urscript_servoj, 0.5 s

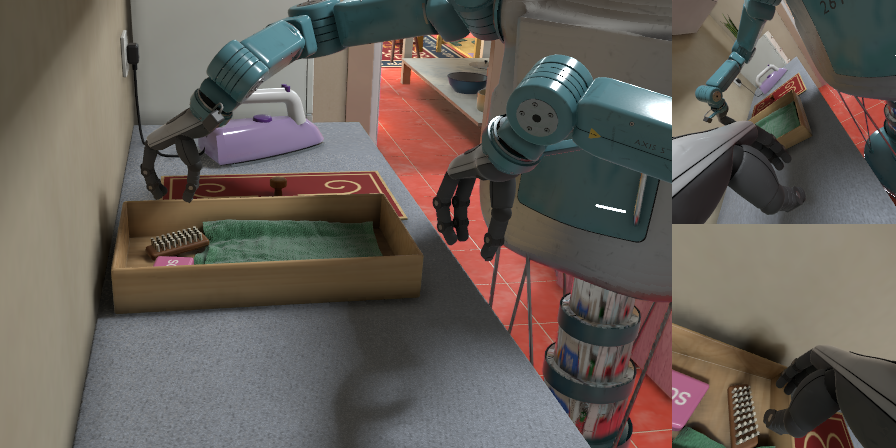R joints 46 72 -48 105 38 -88 92, 462 -503 951, 0 0 -100, 46 -89 0, 33, tips 16 23 124, 21 70 126, 4 71 125. L joints 81 28 -77 105 98 -67 -32, 384 0 1022, 0 0 -100, 26 97 0, 37, tips 16 -21 124, 21 -72 125, 4 -72 125. Torso joints 343. Base. Camera 1105 478 1404, -66 -64 -40, -71 70 4
servoj([0.7945, 1.2619, -0.8416, 1.8290, 0.6660, -1.5288, 1.6060]) # right
rq_move(167) # right
set_thumb([0.016, 0.023, 0.124]) # right
set_index([0.021, 0.070, 0.126]) # right
set_middle([0.004, 0.071, 0.125]) # right
servoj([1.4104, 0.4837, -1.3381, 1.8341, 1.7124, -1.1755, -0.5655]) # left
rq_move(158) # left
set_thumb([0.016, -0.021, 0.124]) # left
set_index([0.021, -0.072, 0.125]) # left
set_middle([0.004, -0.072, 0.125]) # left
set_torso([0.343])
set_base([0.000, 0.000, 0.0000])

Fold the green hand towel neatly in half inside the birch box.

servoj([0.7980, 1.1760, -0.9326, 1.9926, 0.5710, -1.5007, 1.5538]) # right
rq_move(181) # right
set_thumb([0.015, 0.024, 0.125]) # right
set_index([0.021, 0.069, 0.125]) # right
set_middle([0.004, 0.070, 0.125]) # right
servoj([1.4091, 0.4834, -1.3389, 1.8331, 1.7116, -1.1747, -0.5666]) # left
set_middle([0.004, -0.073, 0.125]) # left
set_base([0.000, 0.000, 0.0002])
